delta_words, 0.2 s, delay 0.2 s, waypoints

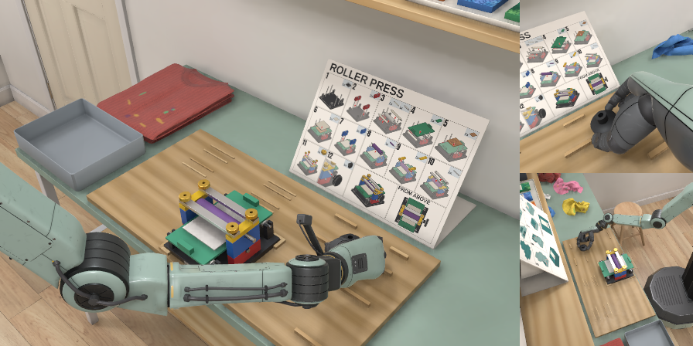R 149 897 875, -8 62 78, 100 0 10, 31, tips 20 21 149, 19 91 150, 8 52 79, -14 50 71. Base. Camera 965, -3 62 78, 100 4 0

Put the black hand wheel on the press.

R left 40 up 35 near 15 tipnear 23 ccw 14 tipright 5 close 14t501513498i501488498m500501497r500501497 B500500500
